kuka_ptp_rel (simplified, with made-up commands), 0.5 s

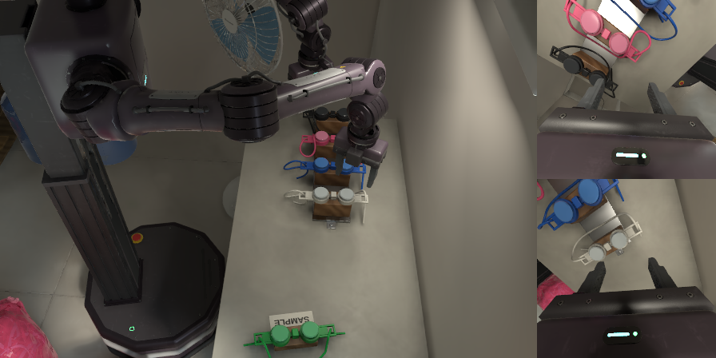R joints 105 25 -119 67 -74 21 79, 602 -209 178, 0 0 -100, 80 -60 0, 70. L joints 106 16 -114 80 -73 18 82, 543 77 179, 0 0 -100, -95 -31 0, 70. Torso joints 762. Base. Camera 304 -945 1057, 8 65 -76, 99 -13 -1

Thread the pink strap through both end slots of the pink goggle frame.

END
